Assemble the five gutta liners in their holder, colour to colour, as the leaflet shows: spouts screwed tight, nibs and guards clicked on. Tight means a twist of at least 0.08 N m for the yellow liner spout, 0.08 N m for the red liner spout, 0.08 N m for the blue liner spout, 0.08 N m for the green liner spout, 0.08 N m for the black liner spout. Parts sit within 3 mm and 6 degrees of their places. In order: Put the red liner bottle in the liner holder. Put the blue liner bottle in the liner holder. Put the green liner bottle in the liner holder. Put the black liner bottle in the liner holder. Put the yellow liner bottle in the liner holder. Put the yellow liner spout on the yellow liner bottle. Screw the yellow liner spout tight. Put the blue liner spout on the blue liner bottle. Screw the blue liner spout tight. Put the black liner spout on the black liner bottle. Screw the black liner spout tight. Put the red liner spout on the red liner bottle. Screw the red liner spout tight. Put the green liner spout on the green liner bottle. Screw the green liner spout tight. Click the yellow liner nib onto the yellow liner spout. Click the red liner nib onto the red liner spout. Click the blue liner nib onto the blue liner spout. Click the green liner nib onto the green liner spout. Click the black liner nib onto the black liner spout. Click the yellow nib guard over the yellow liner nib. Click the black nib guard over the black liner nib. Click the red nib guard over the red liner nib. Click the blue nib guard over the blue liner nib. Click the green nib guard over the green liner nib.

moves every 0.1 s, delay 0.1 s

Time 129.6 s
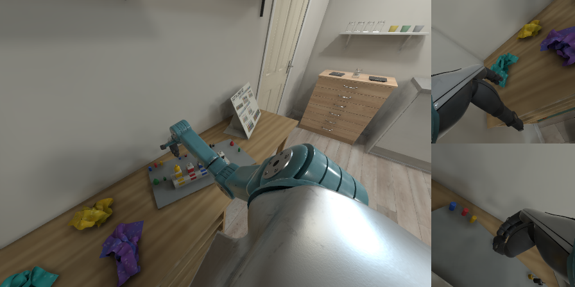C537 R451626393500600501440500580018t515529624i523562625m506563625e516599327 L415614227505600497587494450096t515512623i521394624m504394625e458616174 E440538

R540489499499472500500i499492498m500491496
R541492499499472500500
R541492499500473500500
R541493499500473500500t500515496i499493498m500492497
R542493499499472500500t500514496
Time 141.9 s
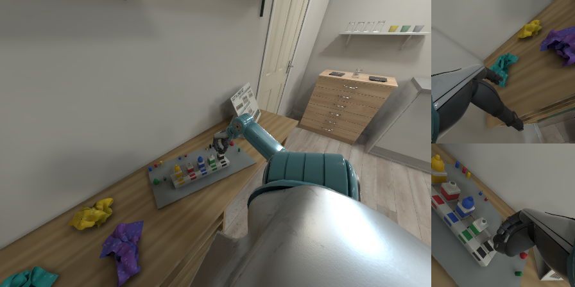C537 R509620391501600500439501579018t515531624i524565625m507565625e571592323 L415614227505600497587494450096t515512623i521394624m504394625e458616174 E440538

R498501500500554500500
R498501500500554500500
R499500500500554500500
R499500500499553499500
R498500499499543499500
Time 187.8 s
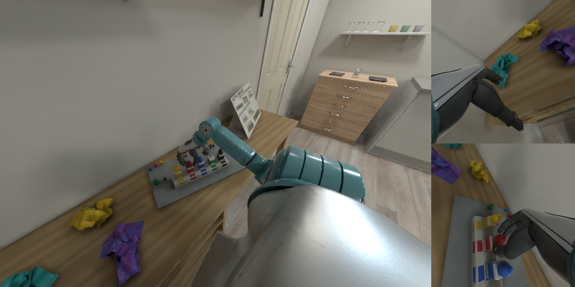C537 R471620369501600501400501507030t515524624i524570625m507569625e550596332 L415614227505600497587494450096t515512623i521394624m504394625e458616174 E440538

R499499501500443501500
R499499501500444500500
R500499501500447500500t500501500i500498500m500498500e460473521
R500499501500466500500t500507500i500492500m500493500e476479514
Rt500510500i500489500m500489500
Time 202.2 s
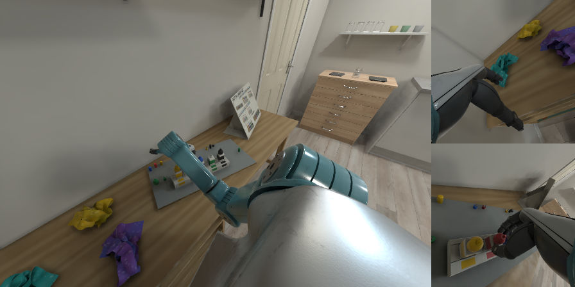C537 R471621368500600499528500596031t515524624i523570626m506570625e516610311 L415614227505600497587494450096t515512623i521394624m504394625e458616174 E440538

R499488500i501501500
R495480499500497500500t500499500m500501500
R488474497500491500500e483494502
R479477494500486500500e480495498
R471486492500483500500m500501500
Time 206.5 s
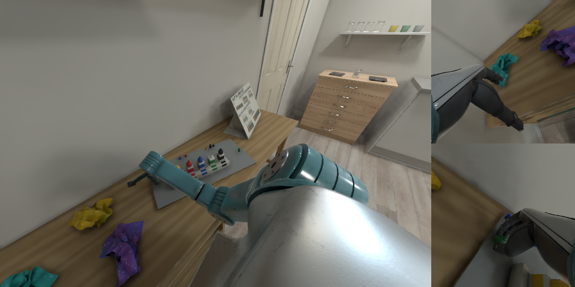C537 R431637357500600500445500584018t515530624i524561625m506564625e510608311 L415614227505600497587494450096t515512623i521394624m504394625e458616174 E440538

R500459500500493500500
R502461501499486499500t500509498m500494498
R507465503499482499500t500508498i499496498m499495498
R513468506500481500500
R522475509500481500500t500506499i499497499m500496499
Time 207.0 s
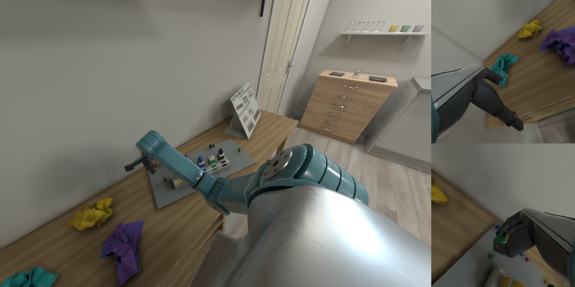C537 R432617358501600500432500574018t515529624i524560625m507564625e508603317 L415614227505600497587494450096t515512623i521394624m504394625e458616174 E440538

R528483511500481500500t501508498
R532491513499481500500t501510497i499495499m500495498
R533496514499481500500t501511497m500494498
R534498514500481500500t501510498
R534498514500481500500t501509498m500495498
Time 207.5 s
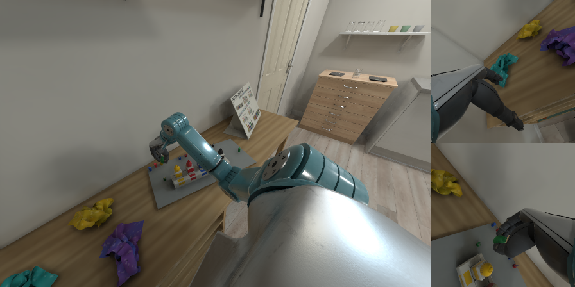C537 R446609364500600500411500546018t515529624i524561625m506564625e520601327 L415614227505600497587494450096t515512623i521394624m504394625e458616174 E440538

R534498514500481500500
R534498514499481499500t500508498i500497499
R534499514499481499500t500507498m500496498
R534499514500481500500
R534499514500481500500t500506499
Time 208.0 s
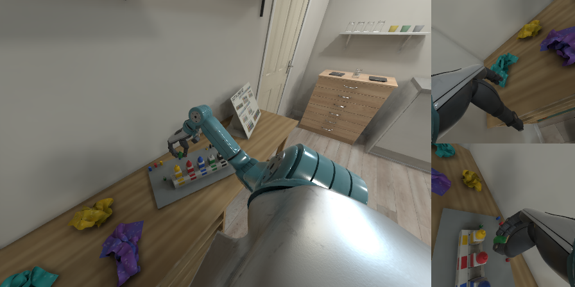C537 R464608371500600500401500513018t515529624i524561625m507564625e535597333 L415614227505600497587494450096t515512623i521394624m504394625e458616174 E440538

R535498514500481499500t501508498
R534498514500481499500t501509498
R534499513500481500500t501510498i499497499e519482512
R534500513499481500500e524477513
R534503514500481499500e525473514
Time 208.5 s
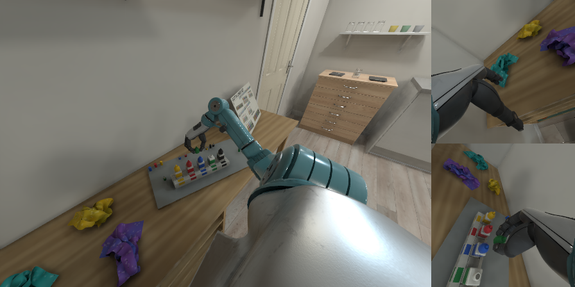C537 R482608378500600501402500478018t515529624i524560625m507564625e545590338 L415614227505600497587494450096t515512623i521394624m504394625e458616174 E440538

R530512512500481499500e516480510
R524519510500482500500t501508498m499495499
R514521506500489500500
R506517503t501507498
R502510500t500505499i499498500m500496499
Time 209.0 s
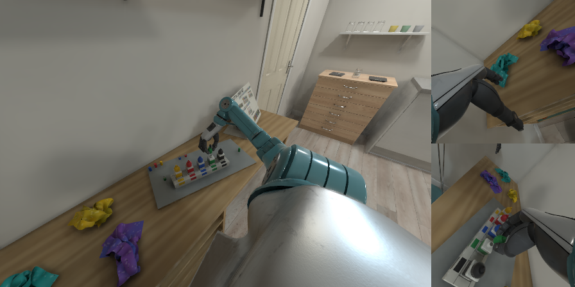C537 R495614384499600500413500450018t515529624i524561625m506564625e552582342 L415614227505600497587494450096t515512623i521394624m504394625e458616174 E440538

R500504500t500504499m500497499
R500501500t500504499m500498499
Rt500503499i500498499
hold
Ri500499499
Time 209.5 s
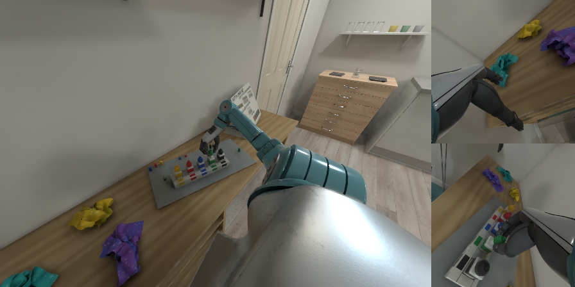C537 R496617384500600500413500450019t515528624i524561626m506564625e552583342 L415614227505600497587494450096t515512623i521394624m504394625e458616174 E440538

Rt500505499
Rt500508499i500498500m500497499
Rt500509498i499497500m500496499
Ri499496499m500496498
Rt500507498
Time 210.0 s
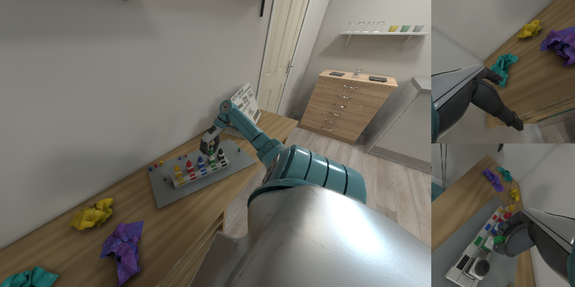C537 R496617384500600500413500450018t515529624i524561626m506564626e552583342 L415614227505600497587494450096t515512623i521394624m504394625e458616174 E440538

R500502500t500504499i500498499m500497499
R501504498t500504499
R502506498
R501507499t500505499
R500506500
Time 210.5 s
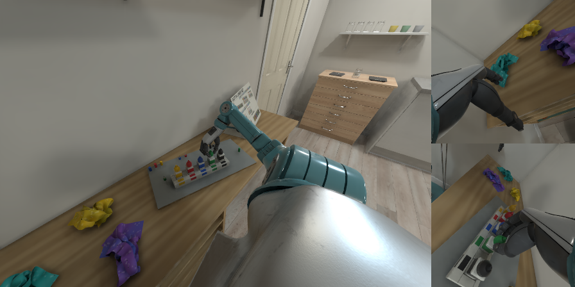C537 R496618383500600500413500450019t515529624i524561625m506564626e552584341 L415614227505600497587494450096t515512623i521394624m504394625e458616174 E440538

R500504500500502500500
R500501500500516500500
R500501499500536500500
R500502499500551500500t501506499m500496499
R500502500500557500500t501507498e515530464
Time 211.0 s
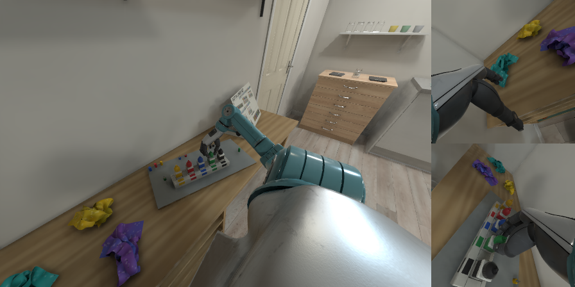C537 R496620383500600501404500472019t514529624i524561625m506564626e556588337 L415614227505600497587494450096t515512623i521394624m504394625e458616174 E440538

R500501500500559500500i499498499
R500501500500559500500m500496498e497528468
R501501500500558500500i499497499m500495498
R500501499500558501500t501509498i499496499m500494498
R500501499500558500500t502512497i499494499m499493498e467520484
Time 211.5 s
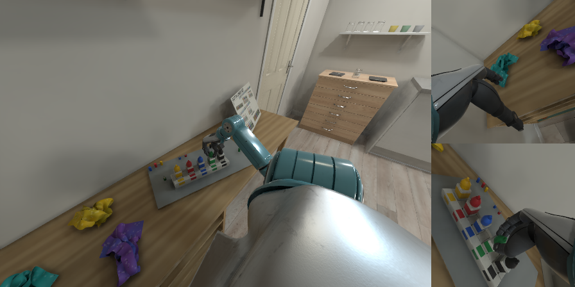C537 R496619383501600500426501567018t515529624i524561625m506564625e558602321 L415613227505600497587494450096t515512623i521394624m504394625e458616174 E440538

R499501500500559500500t502514496m499492497
R499501500500559500500t502513496
R499501500500558499500t501511497m500493497
R499501499500550499500t501510497i499495498m500494498
R499501499500536499500t501509498
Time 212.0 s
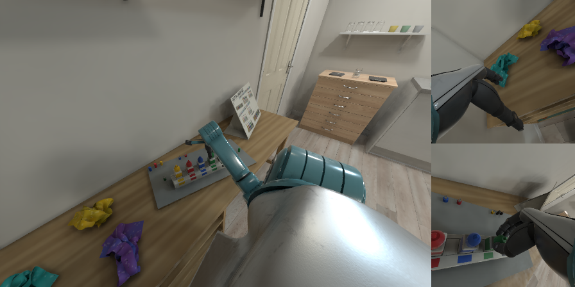C537 R496620384500600499520501598017t515530624i524561626m506564625e537609317 L415614227505600497587494450096t515512623i521394624m504394625e458616174 E440538

R500501499500521499500t501508498i499496499
hold
Rt501509497
Rt500509498
hold
Rt500506499i500497499m500496499
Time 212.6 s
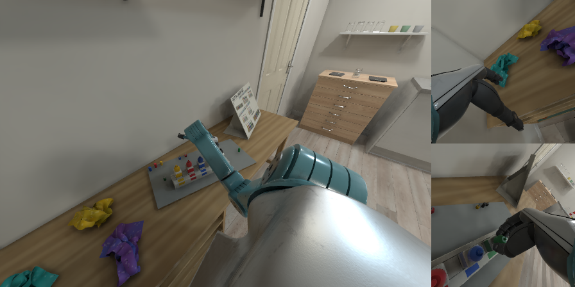C537 R496620383500600500553500585018t515529624i524561626m506564625e527608317 L415614227505600497587494450096t515512623i521394624m504394625e458616174 E440538

R500501500500499500500t500502500i500499500m500499500
R500501500500498500500t500499500i500501500m500501500
R500500500500495500500i500502500m500501500
R500500500500490500500t500498500i500502500m500502500
R500500500500473500500t500498500i500503500m500503500
R501500500500455500500t500495500i500506500m500505500e543501497
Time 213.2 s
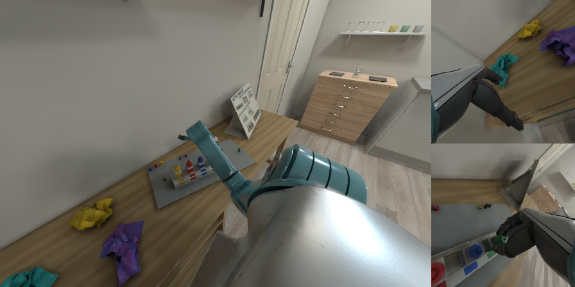C537 R496620383500600500543500590022t515527624i524563626m506566625e529608317 L415614227505600497587494450096t515512623i521394624m504394625e458616174 E440538

R501500500500445500500i500507500m500503500
R501499500500443501500t500498500
R501499500500443501500
R501498500500443501500
R501499501500443501500
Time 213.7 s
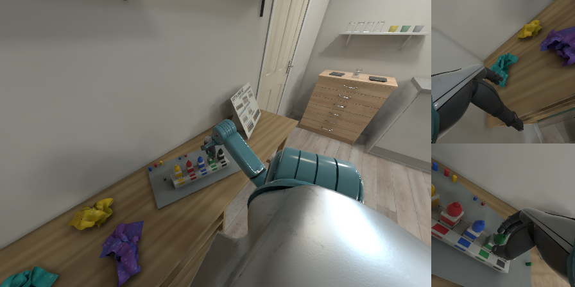C537 R496620383501600500450501586031t515524624i524570626m506569625e552606317 L415614227505600497587494450096t515512623i521394624m504394625e458616174 E440538

R500499501500443501500e520475523
R500499501499443501500
R500498502499443501500
R500498502500443501500e489471535
R500499501500444501500
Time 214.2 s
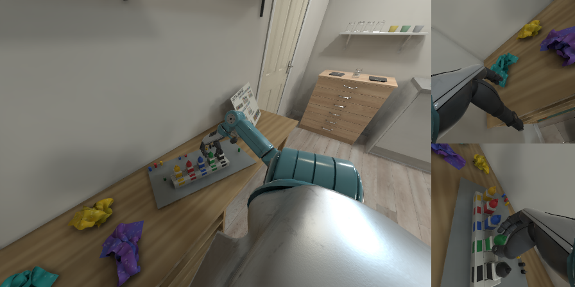C537 R496620384501600500400501502031t515524624i524570626m506569625e561593330 L415614227505600497587494450096t515512623i521394624m504394625e458616174 E440538

R499499501500444501500
R500498501500447500500t500503500i500496500m500497500
R501498501500466500500t500509500i500490500m500491500
Rt500502500i500498500m500499500
R501501500500499500500t500508499i499496499m500497499e503496502
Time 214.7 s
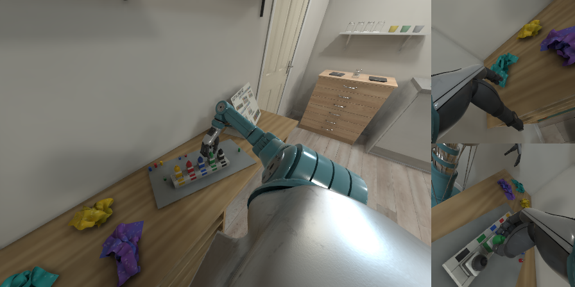C537 R496619384500600500429500430021t515528624i524564626m506565626e548579345 L415614227505600497587494450096t515512623i521394624m504394625e458616174 E440538

R500500501500502500500t500499500i500495500e506496501
R499500501500505500500t500505499i499495499m500496499e507498500
R499500500500510500500t501511497i499492498m500493498e510502496
R501501499500526500500t502517495i498493497m500493498
R501501499500542500500t502513496i499495498m500495498
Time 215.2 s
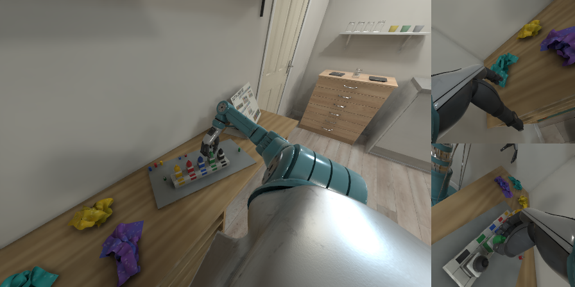C537 R496619384500600500422500438018t515529624i524562625m506563625e551578345 L415613227505600497587494450096t515512623i521394624m504394625e458616174 E440538

R501501499500551500500t502514496i499494498m500494498e533524470
R500500499500554500500t502515496i499492498m500493498
R500500500500554500500t502516495i499491497m500492497
R500501500500554500500t502517495m500491497e511523470
R500501499500554500500i498491497
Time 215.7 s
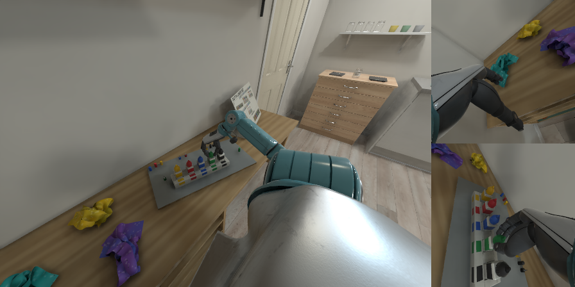C537 R496619384501600500403501525017t515530624i524562625m506564625e566588332 L415613227505600497587494450096t515512623i521394624m504394625e458616174 E440538

R500501499500554500500e491524478
R499501499500554500500
R498501499500554500500
R499501499500554500500
R499501500500554500500
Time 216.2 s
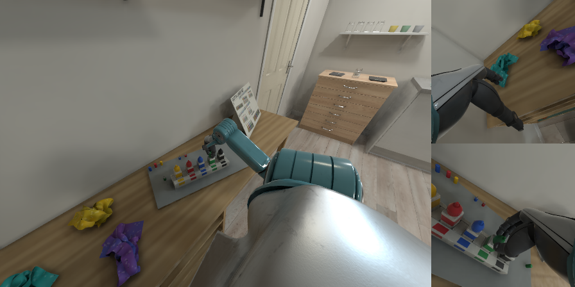C537 R496619383500600500465500594017t515530624i524562625m506563625e560600322 L415614227505600497587494450096t515512623i521394624m504394625e458616174 E440538

R499501500500554499500e446515500
R498501499499551499500
R497500499499540499500
R498500500499526499500e459505494
R499500499499513499500t503518495
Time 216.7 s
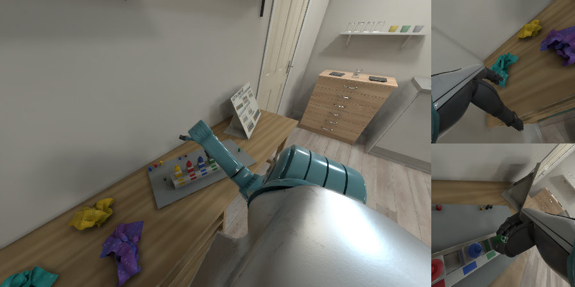C537 R496619384500600500547500588017t515530624i524562625m506563625e536606321 L415614227505600497587494450096t515512623i521394624m504394625e458616174 E440538

R499501498
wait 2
R500500500500500500500
Rt501509498i499495499m500496499
R500501500500499500500t499500500i500499500m500499500
R500501500500496500500t500499500i500501500m500501500
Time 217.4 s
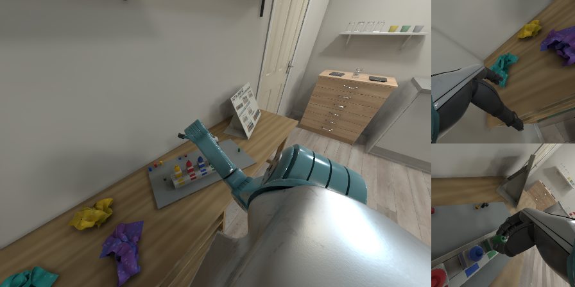C537 R496619383500600500553500585017t515530624i524562625m506563625e530607320 L415614227505600497587494450096t515512623i521394624m504394625e458616174 E440538

R500501500500494500500t500499500i500502500m500502500
R500501500500483500500t500498500i500502500m500503500
R500501500499464500500t500498500i500503500m500503500
R501500500500449500500t500495500i500506500m500505500
R501499500500444500500t500496500m500503500
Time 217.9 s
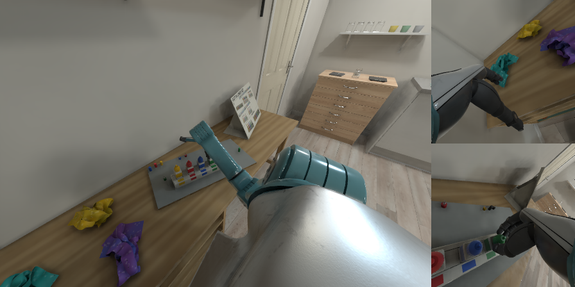C537 R496620383500600499528501596023t515527625i524565626m507567625e537608318 L415614227505600497587494450096t515512623i521394624m504394625e458616174 E440538

R501499500500443501500i500503500
R501499500500443501500t500499500
R501499500500443501500
R501499501500443501500e524477518
R500499502500443501500
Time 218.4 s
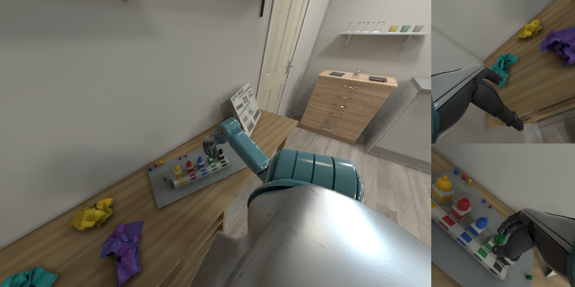C537 R496620383502600500433501574031t515523625i524570626m506570625e559601321 L415614227505600497587494450096t515512623i521394624m504394625e458616174 E440538

R500499502500444501500e503474529
R500499502499444501500
R500499501499443501500
R500499501500443500500e474471535
R500499501500444500500
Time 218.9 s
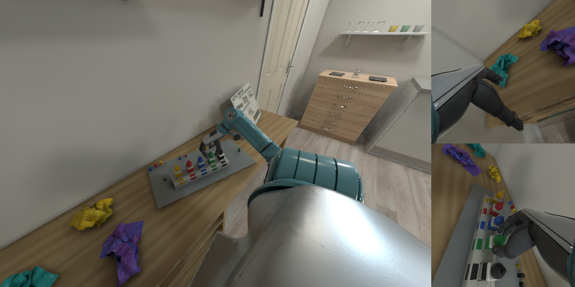C537 R496620383501600500402501482031t515523625i524570626m506570625e560587336 L415614227505600497587494450096t515512623i521394624m504394625e458616174 E440538

R500499501500456500500t500507500i500493500m500494500
R501499501500478500500t500512500i500489500m500489500
Rt501506499i499497499m500497499e499493504
R500500500500501500500t500501500i499497500m500499500
R500500501500503500500t501508498i499496499m500496498
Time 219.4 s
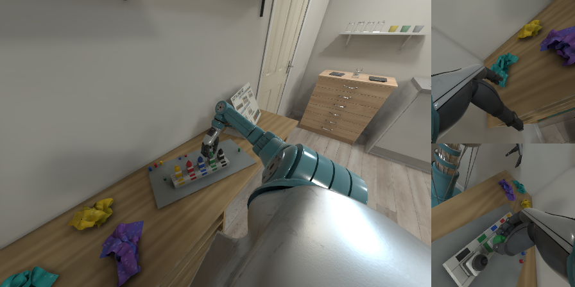C537 R496619384500600500429500429020t515529625i524563626m507564626e549578346 L415614227505600497587494450096t515512623i521394624m504394625e458616174 E440538

R499500500500506500500t501514496i499491498m499491497e508499499
R500500500501517500500t502521493i499489497m499489496
R501501499500535500500
R501501499500548500500e535520473
R501500499500553500500
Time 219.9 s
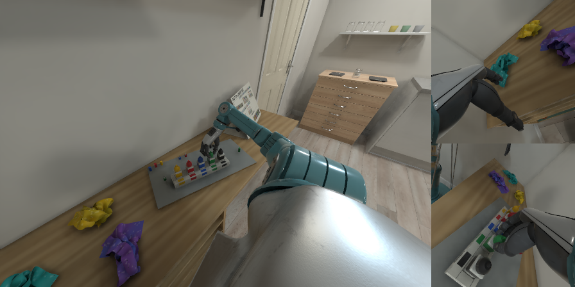C537 R496619384501600500413501451017t515531624i524561626m506564625e557579343 L415613227505600497587494450096t515512623i521394624m504394625e458616174 E440538

R500500500500554501500t501518494
R500500500500554501500
R500500499500554500500e507523473
R500501499500554500500
R499501500500554500500
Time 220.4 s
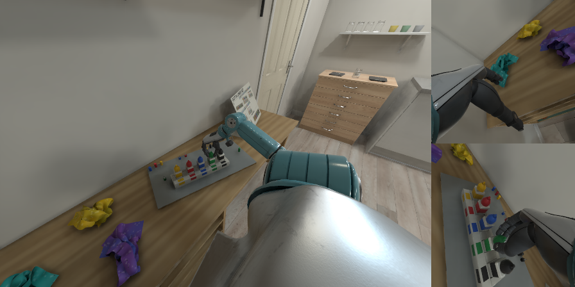C537 R496620383501600500410501543017t515531624i525561626m506564626e568590328 L415614227505600497587494450096t515512623i521394624m504394625e458616174 E440538

R499501500500554500500e477523489
R499501499500554500500
R499501499500554500500
R499501500499554499500
R499501500499554499500
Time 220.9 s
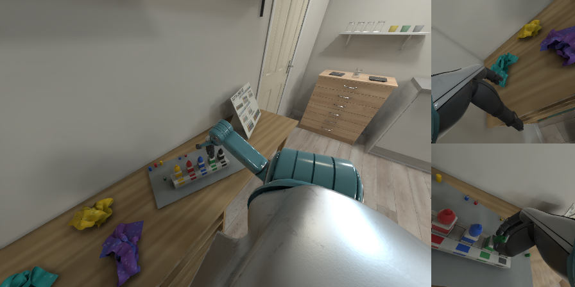C537 R496619383499600500484500599017t515531624i525561626m506564626e556602322 L415613227505600497587494450096t515512623i521394624m504394625e458616174 E440538

R498500499499547499500
R498499500500533499500e450509493
R499500500500519499500e452512482
R499502498499508499500
hold
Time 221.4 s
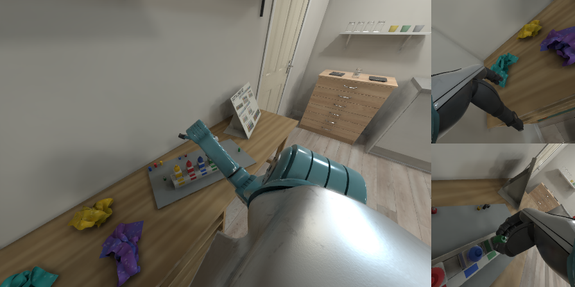C537 R496619384499600501551500586017t515531624i525561626m506564626e531607320 L415614227505600497587494450096t515512623i521394624m504394625e458616174 E440538

hold
hold
R500500500499499499500t501514496i498494498m500492497
R500500500499498500500t500505499i499498499m500497499
R500500500500496500500t500499500i500501500m500501500
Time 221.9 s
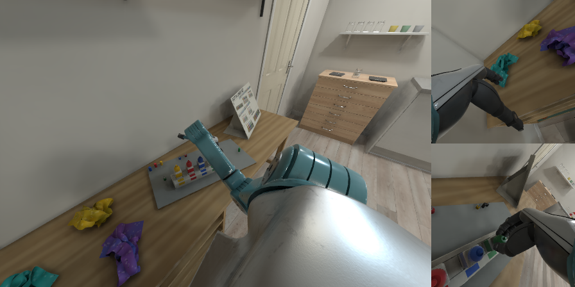C537 R496620383500600500553500585017t515530624i524561626m506564626e529608319 L415614227505600497587494450096t515512623i521394624m504394625e458616174 E440538

R500500499500490500500t500499500
R500501500500473500500t500499500i500502500m500502500
R501501500499455500500t500498500i500502500m500503500
R501500500500446500500t500495500i500507500m500506500
R501499500500443500500i500507500m500504500
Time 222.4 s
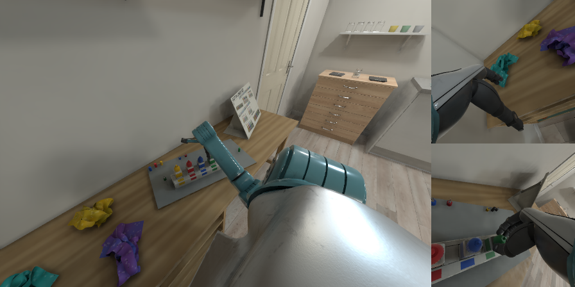C537 R496620383500600500528500596022t515528625i524563626m506566626e539608317 L415614227505600497587494450096t515512623i521394624m504394625e458616174 E440538

R501499500500443501500i500505500
R501499500500443501500t500499500
R501500500500443501500i499500500
R500500501500443501500e519476521
R500499502499444501500
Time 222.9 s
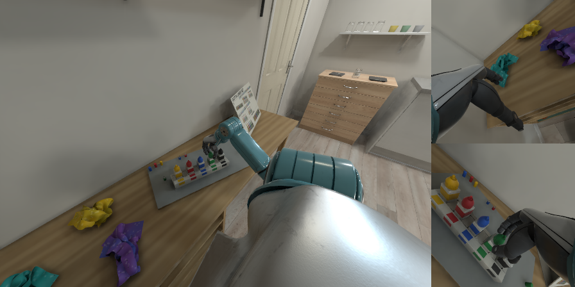C537 R496620383502600500426501567032t515523625i524570626m506570626e560600321 L415614227505600497587494450096t515512623i521394624m504394625e458616174 E440538

R500499502499444501500
R501499501499443501500e489472535
R500499501500443501500
R499499501500443501500
R500499502500448500500t500504500i500496500m500496500
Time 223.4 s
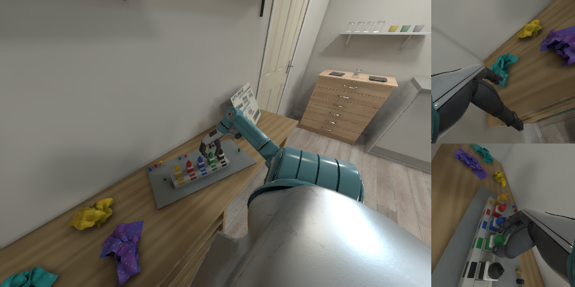C537 R496620383500600500404500472032t515523625i523570626m506570626e558586337 L415614227505600497587494450096t515512623i521394624m504394625e458616174 E440538

R501499501500467500500t500510500i500491500m500491500
Rt500503499i500498499m500498499
Rt501509498i500496499m500496498e503495502
R500500501500502500500t501503499i500497499m500497499
R500500501500504500500t501510498i500493499m500493499
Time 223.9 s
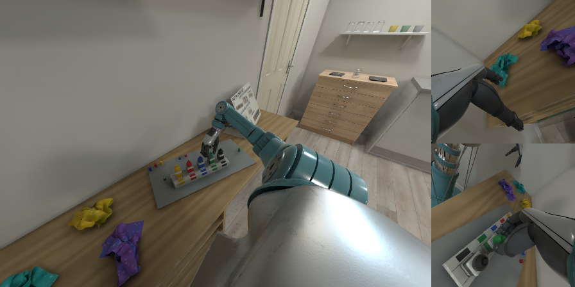C537 R496620384500600500429500430021t515529624i524565625m506566625e549578346 L415613227505600497587494450096t515512623i521394624m504394625e458616174 E440538

R500500500500509500500t501515496i499490498m500491498
R500500499501526500500t501519494i498490497m500491496
R500501499500543500500
R501501499500552500500t502518494
R501500500500554500500
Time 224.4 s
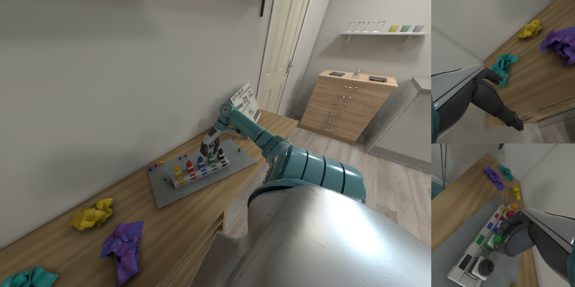C537 R496620384500600500409501459017t514530624i524562625m506563625e558581341 L415614227505600497587494450096t515512623i521394624m504394625e458616174 E440538

R500500499500554500500m500491497e520524468
R500500499500554501500
R500500499500554501500
R499500499500553500500e492522480
R499500500500553500500
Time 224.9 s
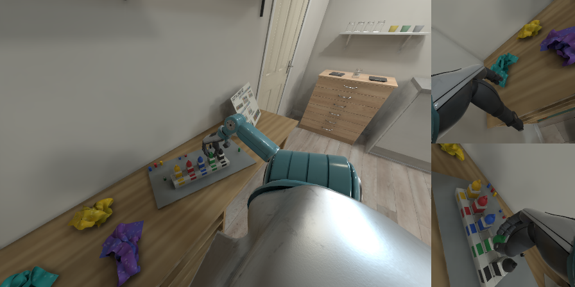C537 R496620383501600500410500543017t514531624i524563625m507564625e567593326 L415614227505600497587494450096t515512623i521394624m504394625e458616174 E440538

R499501500500554500500
R499501500500554500500
R498500499500554499500
R498500499499554499500
R499500500499552499500
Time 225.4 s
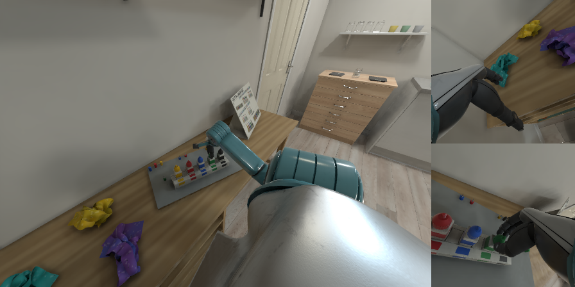C537 R496620383500600500493500600017t514531624i524563625m507564625e553603322 L415614227505600497587494450096t515512623i521394624m504394625e458616174 E440538

R499500500500540499500
R499500500500526499500e456509492
R499501499499513499500t504517495e466509488
hold
hold
